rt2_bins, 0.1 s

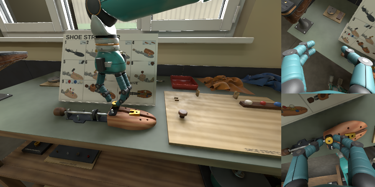R 511 36 74, -2 0 -100, -45 -89 1, 24, tips 0 -21 145, 12 20 147, -12 20 146. L 507 349 259, 60 16 -79, 26 -97 0, 69, tips 0 44 145, 12 -43 147, -12 -43 147. Base. Head -7 28. Camera 197 -11 253, 88 -11 -46, -12 -99 0

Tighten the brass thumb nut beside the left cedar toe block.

0 128 128 128 129 128 168 207 128 128 128 128 128 128 128 128 128 128 128 128 128 128 128 114 128 128 128 128 128 128 128 128 128 128 128 128 128 128
